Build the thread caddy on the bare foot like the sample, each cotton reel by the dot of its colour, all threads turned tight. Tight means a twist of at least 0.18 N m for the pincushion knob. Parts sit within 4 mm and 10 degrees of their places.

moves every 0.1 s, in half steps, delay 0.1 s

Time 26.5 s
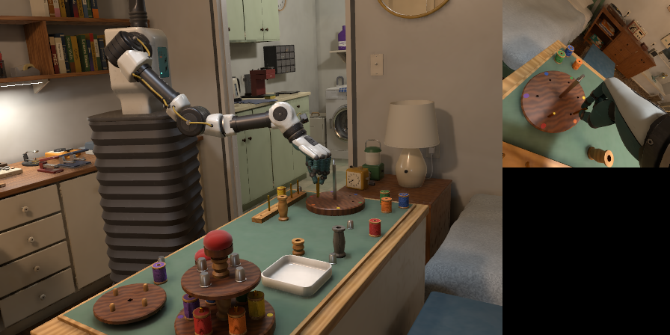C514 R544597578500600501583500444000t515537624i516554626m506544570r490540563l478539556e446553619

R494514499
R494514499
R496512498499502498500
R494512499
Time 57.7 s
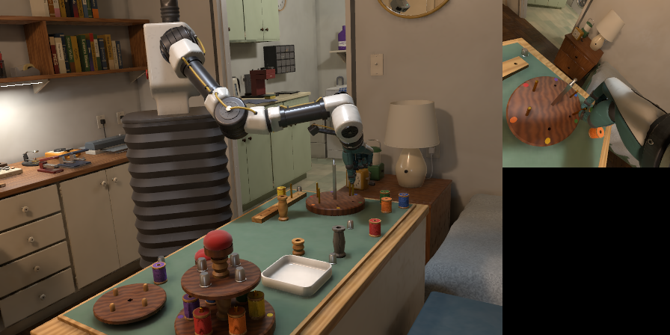C514 R569597577502600508544492589000t515537624i516554626m507544570r491541562l479539556e482547567

hold
hold
R498502499
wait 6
R498506499
R497508497
R497512497499502498500
R496512495
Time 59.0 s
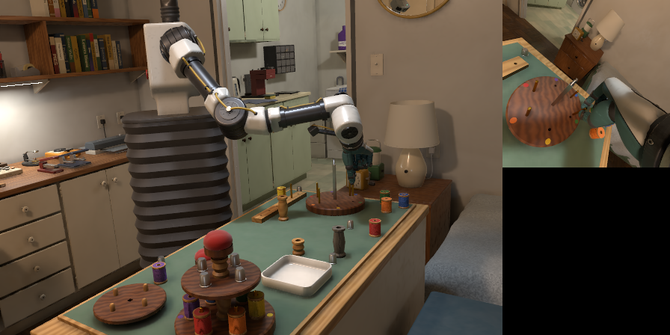C514 R569598577503600508545492589000t515537624i516554626m507544570r491541562l479539556e482547568

R495514497
R495512497
R495514497498500499500
R496512495
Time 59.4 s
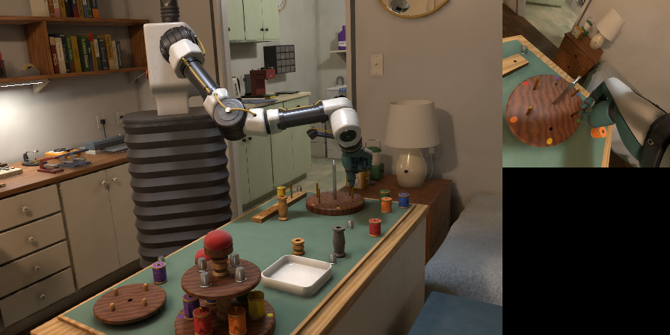C514 R569600577503600507545492589000t515537624i516554626m507544570r491541562l479539556e481548568

R497512497
hold
R499506498
R499506498
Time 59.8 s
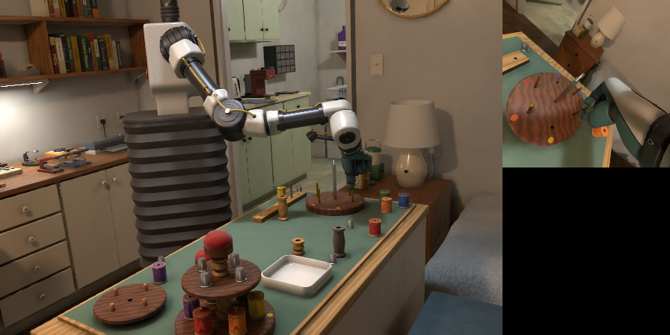C514 R569601577504600507545493589000t515537624i516554626m507544570r491541562l479539556e481548568

hold
R499506498
R499506498
R499506498
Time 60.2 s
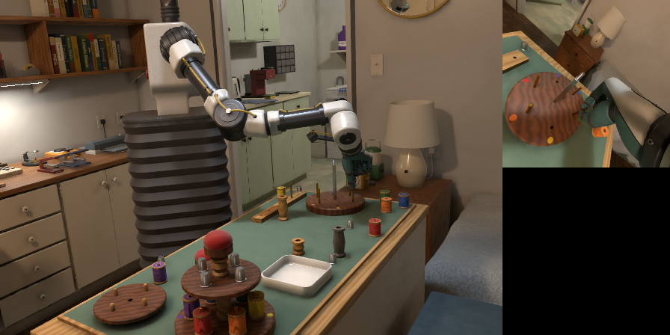C514 R569602577504600507545492589000t515537624i516554626m507544570r491541562l479539556e482548569

R499506498
R499506498
R499508498
R498508499
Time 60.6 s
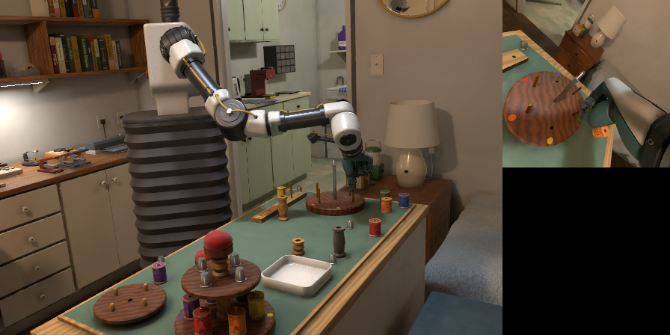C514 R569602577504600507545492589000t515537624i516554626m507544570r491541562l479539556e482548569

R497508497
R495508497
R497510497
R497512497
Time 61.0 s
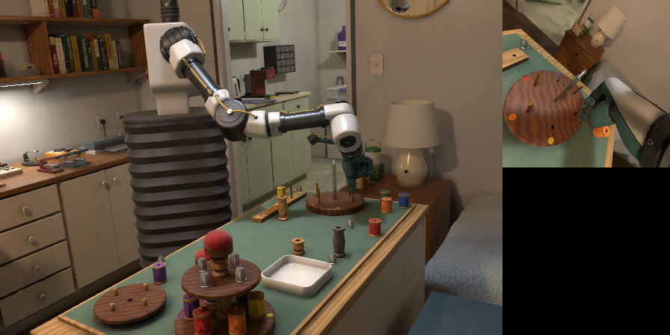C514 R569604577504600507545492589000t515537624i516554626m507544570r491541562l479539556e482549570

R497512497
R497510497
R498508499
R497500497
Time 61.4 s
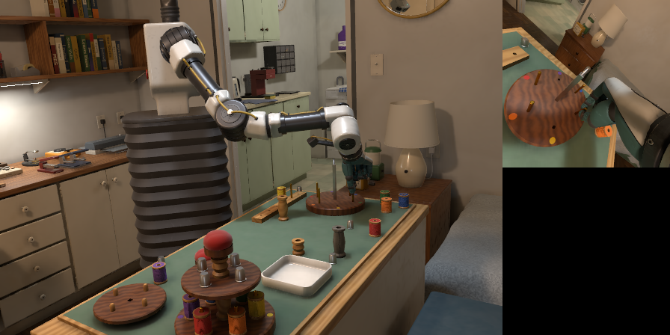C514 R569605577504600507545492589000t515537624i516554626m507544570r491541562l479539556e482549570

hold
R499502496
hold
hold
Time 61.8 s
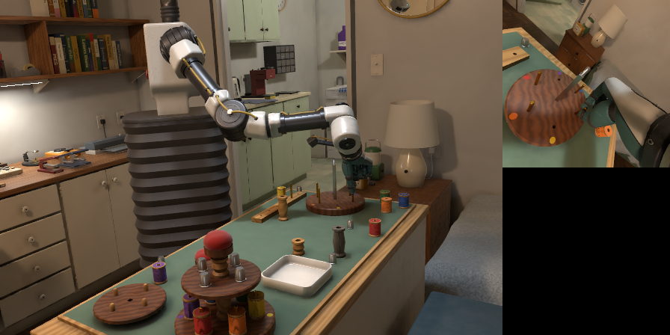C514 R569605577504600507545492589000t515536624i516554626m507544570r491541562l479539556e482549570

hold
Rt500504499i500497499
Rt500502500i500499500
Rt500499500i500501500
Rt500497500i500502500
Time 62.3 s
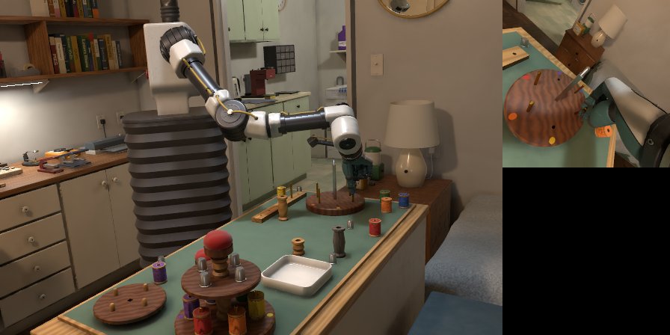C514 R569605577504600507545493589000t515536624i516555626m507544570r491541562l479539556e482549570

Rt500495500i499504500
Rt500494500i499507500m500500502r500500502l500500501
Rt500498500l500500502
Rm500500502r500499503
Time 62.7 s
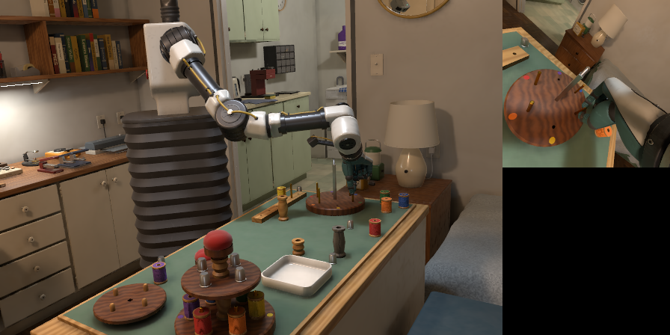C514 R569605577504600507545493589005t515531624i516559626m507544571r491541563l479539556e482549570

Rm500500502r499500502l500500502
hold
Rm500500502r500500501l500500501
Rl500500501
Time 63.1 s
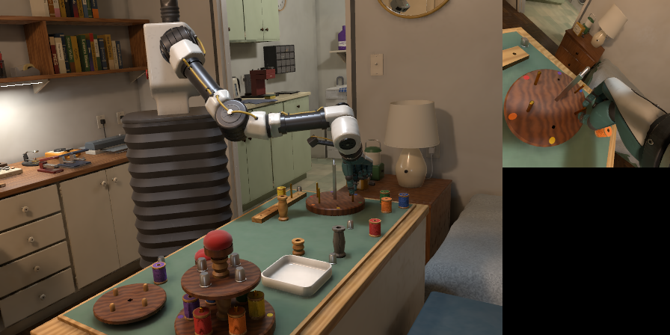C514 R569605577504600507545493589006t515532624i515562626m507544573r490541565l478539559e482549570

hold
hold
hold
hold
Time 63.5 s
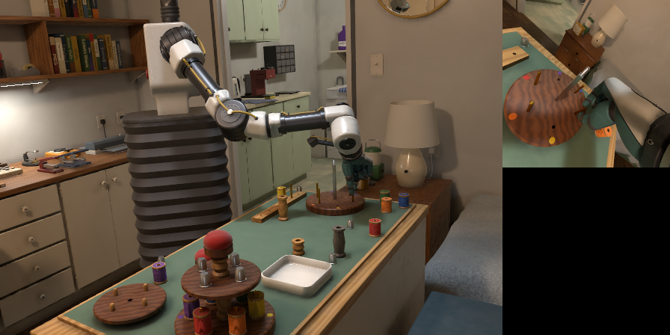C514 R569605577504600507545493589006t515532624i515562626m507544574r490541566l478539559e482549570

R498488499
R497474497
R496466495500498500500
R491468492500496500500
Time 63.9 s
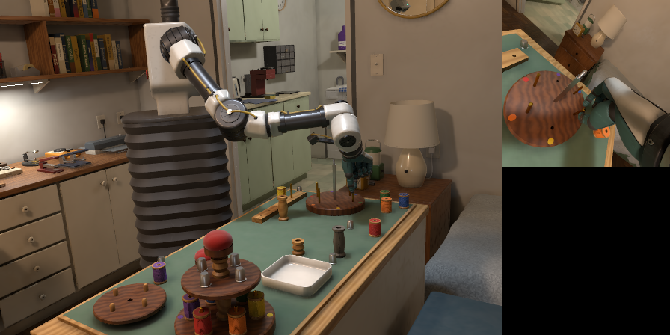C514 R569601577504600506545493589006t515532624i515562626m507544574r490540566l478539559e481548568

R481462485500490500500
R468456472498484501500
R455446462499474502500
R445442456499468502500
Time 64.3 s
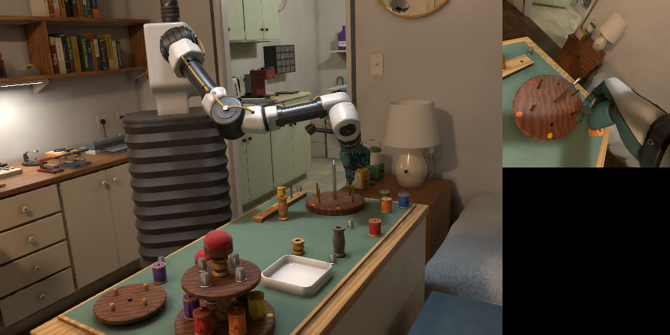C514 R565593574503600506538494592006t515532624i515562626m507544574r490540566l478539559e479544562

R433450466499464502500
R424468485496466501500
R412490512496466501500
R402508534496466501500
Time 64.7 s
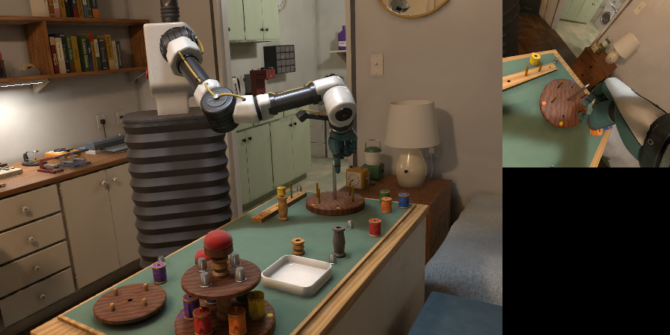C514 R553584569501600504516496599006t515532624i515562626m507544574r490540566l478539559e470537552

R399524552498468501500
R402534563498472501500
R406542569499476502500
R411542565501478502500
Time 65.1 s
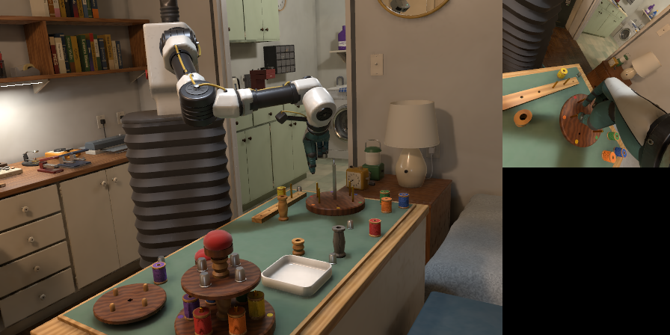C514 R534588580500600501495499600006t515532624i515562626m507544574r490540566l478539559e457532545

R423538555500480500500
R436532545500484500500
R453526531500488500500
R470520518
